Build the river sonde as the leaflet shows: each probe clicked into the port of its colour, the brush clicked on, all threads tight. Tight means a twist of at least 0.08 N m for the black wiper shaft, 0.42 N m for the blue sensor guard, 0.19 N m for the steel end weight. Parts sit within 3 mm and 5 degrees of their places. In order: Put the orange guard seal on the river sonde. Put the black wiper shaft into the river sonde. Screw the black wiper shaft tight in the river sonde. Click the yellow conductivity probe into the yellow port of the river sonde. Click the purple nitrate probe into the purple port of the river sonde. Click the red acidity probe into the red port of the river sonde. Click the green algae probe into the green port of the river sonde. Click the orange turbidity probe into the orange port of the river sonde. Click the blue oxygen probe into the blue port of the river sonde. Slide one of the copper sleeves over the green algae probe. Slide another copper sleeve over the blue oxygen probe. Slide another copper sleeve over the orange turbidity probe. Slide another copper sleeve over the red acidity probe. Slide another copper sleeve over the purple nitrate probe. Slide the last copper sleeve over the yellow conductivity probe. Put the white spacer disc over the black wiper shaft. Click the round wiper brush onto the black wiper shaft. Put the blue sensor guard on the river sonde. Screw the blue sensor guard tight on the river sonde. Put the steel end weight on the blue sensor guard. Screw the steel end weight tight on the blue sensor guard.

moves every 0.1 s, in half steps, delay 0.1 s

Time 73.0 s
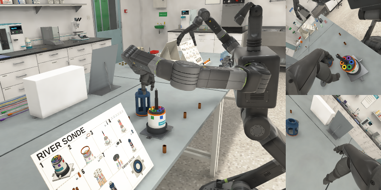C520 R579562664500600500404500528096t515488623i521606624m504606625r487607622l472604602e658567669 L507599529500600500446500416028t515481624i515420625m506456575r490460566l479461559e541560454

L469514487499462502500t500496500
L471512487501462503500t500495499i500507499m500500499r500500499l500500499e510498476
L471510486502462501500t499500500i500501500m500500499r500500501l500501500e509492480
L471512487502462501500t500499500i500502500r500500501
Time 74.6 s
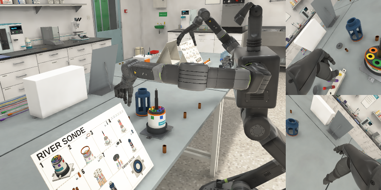C520 R579562664500600500404500528096t515488623i521606624m504606625r487607622l472604602e658567669 L481611520500600500552500414011t515472625i516435626m506457574r490460566l479461559e546557444

L470512489499462502500
L471512487499462502500e498480514
L471514487500462500500
L472514488502462501500
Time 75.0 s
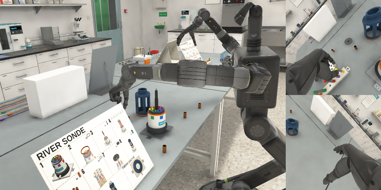C520 R579562664500600500404500528096t515488623i521606624m504606625r487607622l472604602e658567669 L474614518500600499573499432011t515472625i516435626m506457574r490460566l479461559e545555446

L476518490500464500500
L478522491499470502500
L483528493499480502500
L492534494500490500500
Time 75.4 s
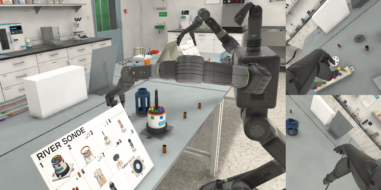C520 R579562664500600500404500528096t515488623i521606624m504606625r487607622l472604602e658567669 L469618516500600500588500452011t515472625i516435626m506457574r490460566l479461559e544553450

L498530495
L500516496
hold
hold
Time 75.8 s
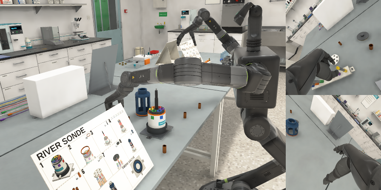C520 R579562664500600500404500528096t515488623i521606624m504606625r487607622l472604602e658567669 L467624516501600500590499456011t515472625i516435626m506457574r490460566l479461559e543556451

L503498499
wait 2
L503510499
L502522501
L503528499502500501500
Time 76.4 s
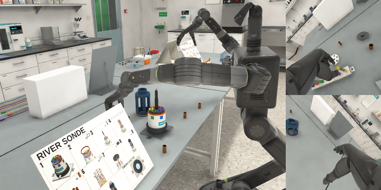C520 R579562664500600500404500528096t515488623i521606624m504606625r487607622l472604602e658567669 L467625516500600500590500456011t515472625i516435626m506457574r490460566l479461559e543556451

L501522498
L502514496
Le500512496
hold
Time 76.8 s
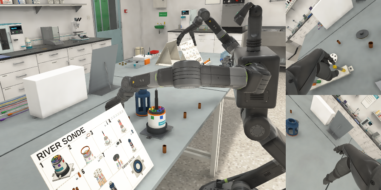C520 R579562664500600500404500528096t515488623i521606624m504606625r487607622l472604602e658567669 L467630516500600500590500456011t515472625i516435626m506457574r490460566l479461559e542558451

hold
L501496498
hold
Lt500495500i500503500
Lt500493500i500505500
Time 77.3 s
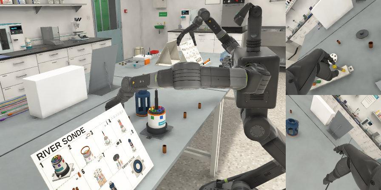C520 R579562664500600500404500528096t515488623i521606624m504606625r487607622l472604602e658567669 L467630516500600500590500456011t515472625i516435626m506457574r490460566l479461559e542560451

Li500506500
Lt500494500i500506500
Lt500495500i501506500
Lt500498499i500503499
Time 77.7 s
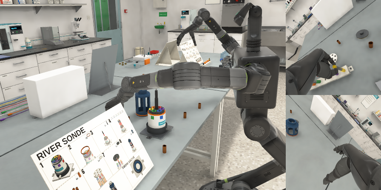C520 R579562664500600500404500528096t515488623i521606624m504606625r487607622l472604602e658567669 L467630516500600500590500456002t515466625i516440626m506457574r490460566l479461559e542560451

Lt501494497i501507497m500500498r500500498l500500499
Lt501492497i501508497m500500497r500500497l500500497
L501496498t501491498m500500497
L503484499t501491498m500500497r500500497l501500497
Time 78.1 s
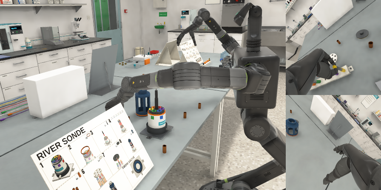C520 R579562664500600500404500528096t515488623i521606624m504606625r487607622l472604602e658567669 L467630516500600500590500456001t515465624i516442625m506456572r490460564l479461558e542560451

L503468499m500500497r500500497l501499498
L501460498m500500497r500500497l501499498
L501464498m500500497r500500497l500500498
L502478496
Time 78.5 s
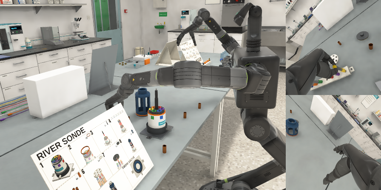C520 R579562664500600500404500528096t515488623i521606624m504606625r487607622l472604602e658567669 L467625516500600500590500456001t515465625i516442626m506456569r490460561l479460555e543558450

L501488498m500500497r500499498l500499498
hold
hold
Lm500499498r499499499
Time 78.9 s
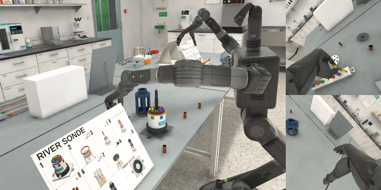C520 R579562664500600500404500528096t515488623i521606624m504606625r487607622l472604602e658567669 L467623516500600500590500456001t515465625i516442626m507456566r491459559l479459553e543557450

hold
L505496498
L516488503500510500500
L527478507500520500500
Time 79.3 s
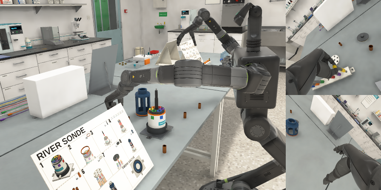C520 R579562664500600500404500528096t515488623i521606624m504606625r487607622l472604602e658567669 L467622516500600500590500456001t515465625i516442626m507455564r490459558l479459552e543557450

L542468514500530500500
L549462517500534500500
L553460518500538500500e513488479
L554460521500538500500
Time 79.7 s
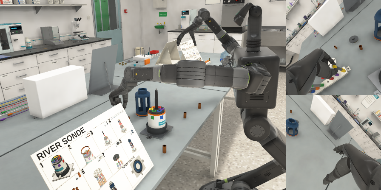C520 R579562664500600500404500528096t515488623i521606624m504606625r487607622l472604602e658567669 L475617519500600500580500440001t515465625i516442626m507455564r490459558l479459552e545556446

L555460519500538500500
L555460519500540500500
L551458517501540498500
L552460520501538498500
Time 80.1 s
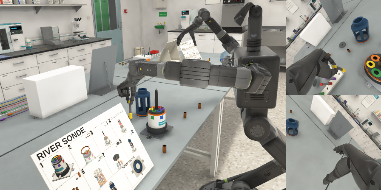C520 R579562664500600500404500528096t515488623i521606624m504606625r487607622l472604602e658567669 L486609523499600500560500420001t515465625i516442626m507455564r490459558l479459552e547555442

L553462518501538498500
L553460518500538500500
L553460518500538500500e502492501
L553460518501538498500e500490504
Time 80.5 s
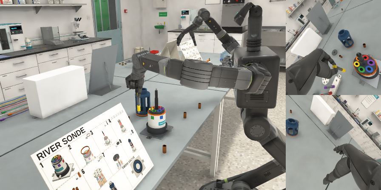C520 R579562664500600500404500528096t515488623i521606624m504606625r487607622l472604602e658567669 L497601527499600500536500407001t515465625i516442626m507455564r490459558l479459552e548555441

L552460520501538498500e498488510
L549466518500538500500
L543482516500532500500
L533504510501524498500
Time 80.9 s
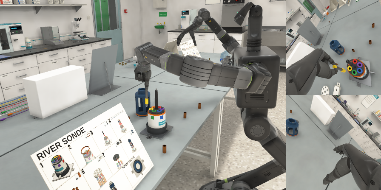C520 R579562664500600500404500528096t515488623i521606624m504606625r487607622l472604602e658567669 L507594532499600500509500400001t515465625i516442626m507455564r490459558l479459552e548553442

L518522503
L507530499500504500500
L503522499
L501508498
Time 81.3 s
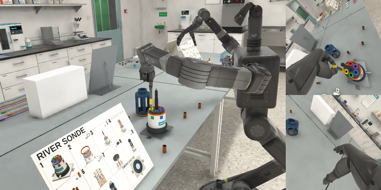C520 R579562664500600500404500528096t515488623i521606624m504606625r487607622l472604602e658567669 L512598533500600500498500400001t515465625i516442626m507455564r490458558l479459552e547555443

hold
hold
hold
L501506498
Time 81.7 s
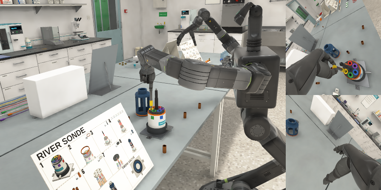C520 R579562664500600500404500528096t515488623i521606624m504606625r487607622l472604602e658567669 L512598534499600500498500400001t515465625i516442626m507455564r490459558l479459552e547555443

L501512498
L501514498
L501510498
L501506498
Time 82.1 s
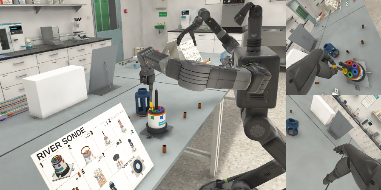C520 R579562664500600500404500528096t515488623i521606624m504606625r487607622l472604602e658567669 L512600534499600500498500400001t515465625i516442626m507455564r490459558l479459552e547556442

hold
hold
L500506496t502490497i502510497m500501500r500499500
L500510496t503483494i503517494m500501501
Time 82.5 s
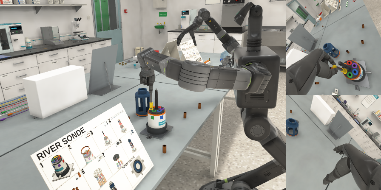C520 R579562664500600500404500528096t515488623i521606624m504606625r487607622l472604602e658567669 L512601534499600500498500400001t515464625i516442626m507455564r490458558l479459552e547557442

L500516496t503477491i504522491m500501500r500499499
L500518496i504522490m500500499l500500499
L500518496t503477491i504523490m500499498r500499498l500499499
L500520496
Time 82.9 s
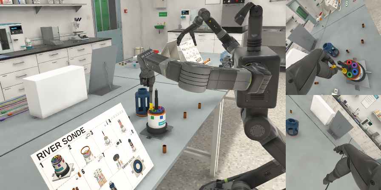C520 R580562664500600500404500528096t515488623i521606624m504606625r487607622l472604602e658567669 L511603534499600500498500400000t515464624i516443625m507456564r490458557l479459552e547558442

L500520496
L500516496
L500502496
L500494496
